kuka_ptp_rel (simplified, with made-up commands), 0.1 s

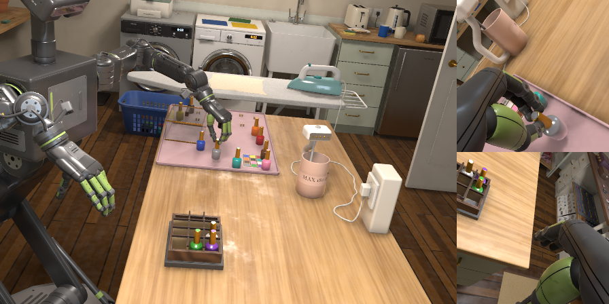R joints 137 86 -116 131 84 -74 38, 386 -312 1058, 1 0 -100, 99 15 1, 96, tips 15 -12 123, 21 106 124, 4 106 125, -13 107 122, -28 104 102. L joints 86 102 -92 120 77 -44 16, 392 432 938, 8 -1 -100, -99 12 -8, 6, tips 14 -36 123, 23 -59 125, 6 -55 124, -10 -40 59, -21 -40 54. Torso joints 396. Base. Camera 969 -1081 1626, -30 86 -41, 92 38 11

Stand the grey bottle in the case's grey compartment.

L: PTP_REL {A1 0.06, A2 0.00, A3 0.13, A4 0.01, A5 0.11, A6 -0.16, A7 -0.05}
L: GRIP(0.0)
L: SET_thumb({thumb_x 1.0, thumb_y -0.8, thumb_z 0.2})
